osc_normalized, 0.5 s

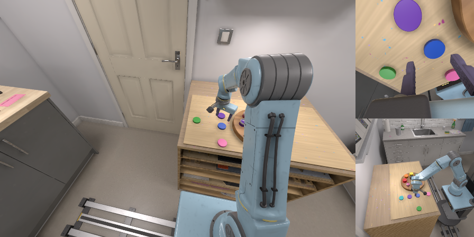R 560 67 79, 0 0 -100, -48 -88 0, 57. Base. Camera 19 199 583, 67 12 -73, 18 -98 0

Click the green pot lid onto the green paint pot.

[0.000, 0.688, -0.140, -0.006, 0.004, 0.177, -0.57, 0.000, 0.000, 0.000]
